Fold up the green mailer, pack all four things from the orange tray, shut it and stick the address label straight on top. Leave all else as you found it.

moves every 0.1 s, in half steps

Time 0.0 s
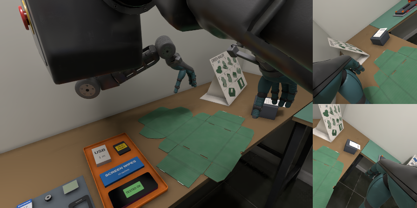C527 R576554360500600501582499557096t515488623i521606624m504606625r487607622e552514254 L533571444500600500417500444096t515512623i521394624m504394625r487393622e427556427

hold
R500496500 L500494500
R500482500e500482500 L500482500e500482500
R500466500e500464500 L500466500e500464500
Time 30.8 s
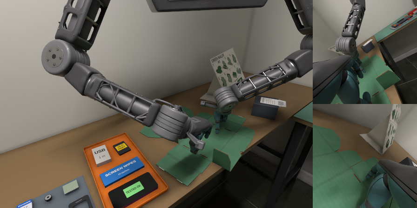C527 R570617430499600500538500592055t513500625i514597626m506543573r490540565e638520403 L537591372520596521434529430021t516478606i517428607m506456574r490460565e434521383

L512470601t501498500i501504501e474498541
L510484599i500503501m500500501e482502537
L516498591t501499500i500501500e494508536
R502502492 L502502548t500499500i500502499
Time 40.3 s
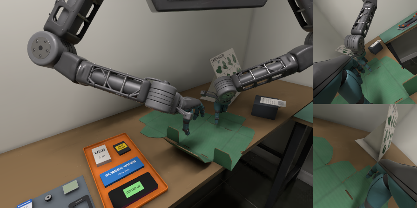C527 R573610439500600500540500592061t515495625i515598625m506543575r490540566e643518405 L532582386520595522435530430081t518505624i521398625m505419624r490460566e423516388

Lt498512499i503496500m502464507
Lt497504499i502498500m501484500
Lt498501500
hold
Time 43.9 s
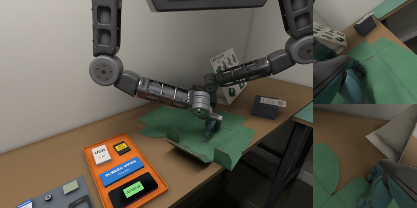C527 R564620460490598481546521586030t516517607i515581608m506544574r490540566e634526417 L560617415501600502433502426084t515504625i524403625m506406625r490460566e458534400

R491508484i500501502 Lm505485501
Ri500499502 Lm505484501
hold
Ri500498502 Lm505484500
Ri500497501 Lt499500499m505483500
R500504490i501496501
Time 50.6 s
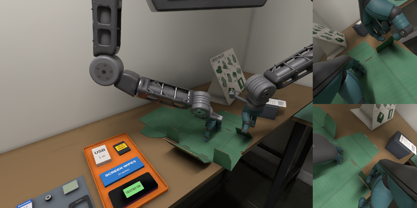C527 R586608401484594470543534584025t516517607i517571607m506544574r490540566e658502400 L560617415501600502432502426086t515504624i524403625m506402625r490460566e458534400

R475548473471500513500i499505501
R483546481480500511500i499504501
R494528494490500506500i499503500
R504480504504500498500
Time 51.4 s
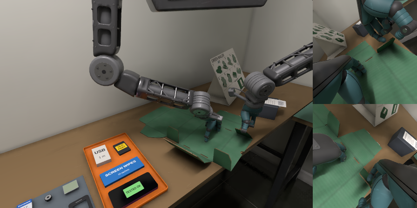C527 R585606400482593466543538582029t516517607i516578608m506544574r490540566e659500400 L560617415501600502432502426087t515504624i524403625m506402625r490460566e458534400

R527460533516500491500e519480513
R518466549512500495500e519486525
R513474573
R514488589502500498500
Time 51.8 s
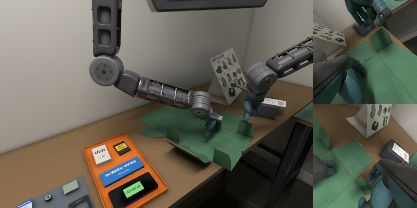C527 R590597411487596476544527585028t516517607i516577607m506544574r490540566e663496405 L560617415501600502432502426087t515504624i524403625m506402625r490460566e458534400

R518500597502500498500
R520510599
R522514601502498498500
R522522599504500498500
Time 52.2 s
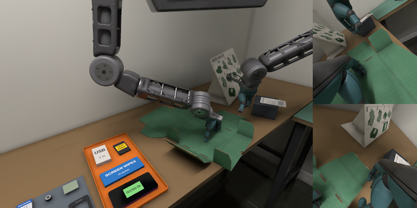C527 R594598429488597477545526586028t516517607i516577607m506544574r490540566e665496412 L560617415501600502432502426087t515504624i524403625m506402625r490460566e458534400

R522530597504500498500 Lm501499502
R520540591e493518532
R520550585502500498500
R517566569 Lt500500501m501499503
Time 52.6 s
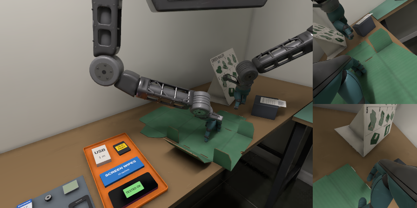C527 R598605449489597479545524586028t516517607i516577607m506544574r490540566e663499419 L560617415501600502432502426087t515504624i524403625m506402625r490460566e458534400

R512578549502500500500
R505566524
R498544502 Lt500499500
R492522490
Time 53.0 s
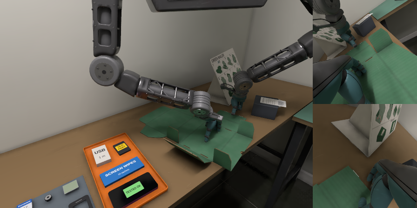C527 R600620458489597480545523586028t516517607i516577607m506544574r490540566e658507419 L560617415501600502432502426086t515504625i524403625m506402625r490460566e458534400

R489508486
R487504481
R485504479i500500501
hold
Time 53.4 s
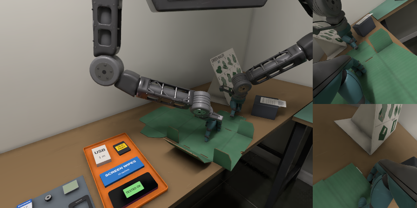C527 R598621456489598481545522587028t516517607i516577607m506544574r490540566e656508417 L560617415501600502432502426086t515504625i524403625m506403625r490460566e458534400

hold
Ri500498501 Lt499500500
Lm501497502
Ri500497501
R497500488
R497496486498502500500 Lt500499500
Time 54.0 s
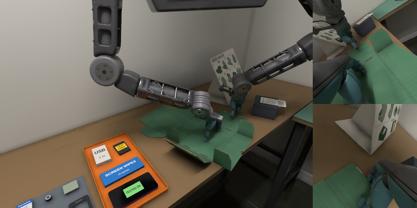C527 R598620455490598481545522587029t516517607i516579608m506544574r490540566e656508417 L560617415501600502432502426086t515504624i524403625m506403625r490460566e458534400

R497488486i501496501 Lm501496502
R495482486i501495500
R493474486i501493499e512486505
R491470486i501492498
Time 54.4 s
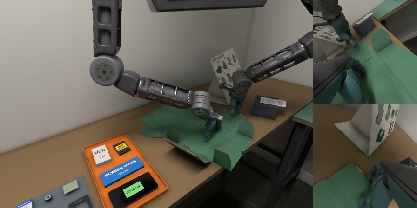C527 R597617454490598481546521586030t516517607i516581610m506544574r490540566e658507417 L560617415501600502432502426086t515504624i524403625m506403625r490460566e458534400

R489462482500500500500i501491497
R485454475i502490497
R475444467500500500500i502490497 Lm501496503
R471436467502500498500i500498499
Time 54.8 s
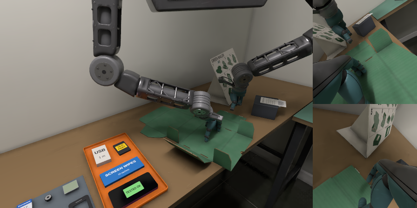C527 R594606450490598482546521586026t516517607i517572606m506544574r490540566e660503416 L560617415501600501432502426086t515503624i524403625m506402625r490460566e458534400

R466430463504500498500i499504501
R456430452i499505501
R446438444502500498500e489510476 Lt500501499
R441448437504500498500
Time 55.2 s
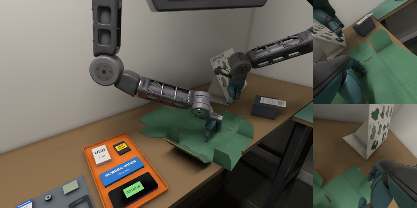C527 R584592439491598484546518587028t516517607i516576607m506544574r490540566e660503412 L560617415501600502432502426086t515503624i524403625m506402625r490460566e458534400

R439460433504500498500 Lt500501500m502497502
R439474431502500498500
R437490433502498498500
R441496437504498498500
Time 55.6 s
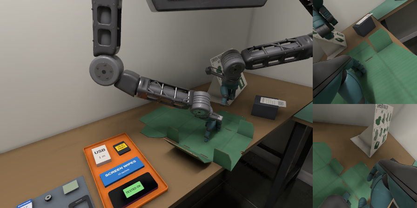C527 R573587427493599486546516587028t516517607i516577607m506544574r490540566e652509402 L560617415501600502432502426087t515504624i524403625m507402625r490460566e458534400

R469478465 Lm501498502
R498456496e506496500
R511464512e514492511
R506486506 Lt500499500m501499503
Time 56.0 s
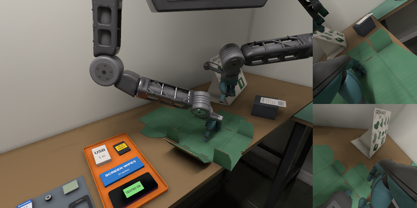C527 R569581424493599488546514588028t516517607i516577607m506544574r490540566e650510399 L560617415501600502432502426087t515505624i524403625m506402625r490460566e458534400

hold
hold
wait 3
R502500502
hold
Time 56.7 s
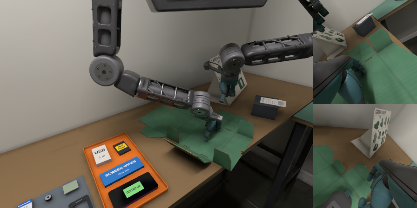C527 R570581424493599487546514588028t516517607i516577607m506544574r490540566e650509399 L560617415501600502432502426086t515504624i524403625m506402625r490460566e458534400

Lt501499501
hold
hold
R523516519498502500500
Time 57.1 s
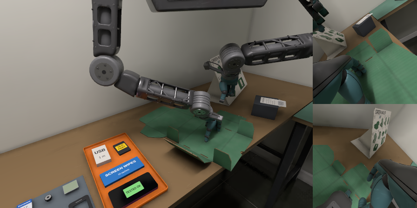C527 R570581424493599487546515588028t516517607i516577607m506544574r490540566e651509400 L560617415501600502432502426086t515503625i524403625m506402625r490460566e458534400

R548532540
R563538561496500502500 Lm501500502
R563536567 Lt500499500i499502501m500501501r500500499
R563538569496500502500 Lt500494501i499504501m500503500r500500497
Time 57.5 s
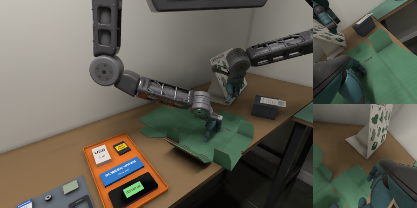C527 R581588435492599485546517587028t516517607i516577607m506544574r490540566e658504407 L560617415501600502432502426086t515504625i524403625m506402625r490460566e458534400

R561542567496500502500e532472551 Lt500493501m500504501
R559548567496500502500 Lr500500497
R555554564496500502500 Lt500494501i500502500m500503501r500500497
R550564558496500502500 Lt500495500r500500497
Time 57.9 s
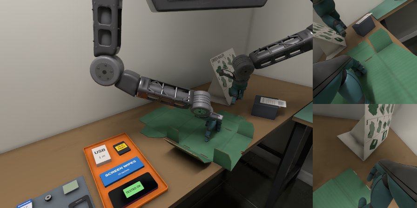C527 R594600450491598481546521586028t516517607i516577607m506544574r490540566e663500417 L560617415501600500432501427084t515503625i523404626m506402624r490460562e458534400

R544572550498500502500 Lt500496500i500501500r500500497
R532582537498500502500 Lt500497500r500499498
R523586525498500502500 Lt500498500i501500500m501502501r500499500
R508570510 Lr500500502
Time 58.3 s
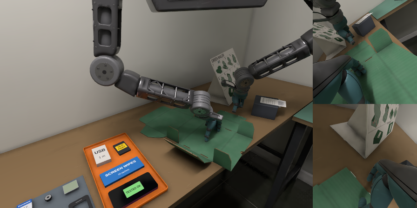C527 R601617457489597480545523586028t516517607i516577607m506544574r490540566e660504419 L560617415501600500432501427084t515503624i523404625m506402624r490459560e458534400

R498546498 Lt500499500m501501502
R491522488 Li500499500m500501502r500500502
R489508488 Lr500500502
R485504483 Lt500500501r500500502
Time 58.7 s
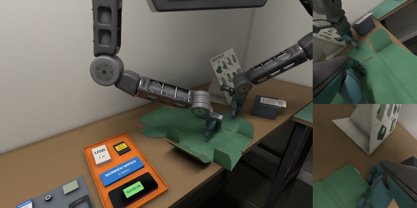C527 R599621456489597480546522586028t516517607i516577607m506544574r490540566e657508417 L560617415501600500432501427085t515503624i523404625m506402624r490459562e458534400

R485502483i500500501e494506500
R491502486 Lr500500501
R494504490 Lt500500499
Ri500498501 Lr500500501
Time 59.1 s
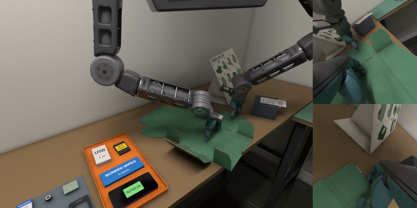C527 R598621455490598481546522586029t516517607i516579607m506544574r490540566e656508417 L561617415501600500432501427084t515503625i523405625m506403624r490459564e458534400

hold
Ri500497501
R496500492
R496496492
R494488490i501496501
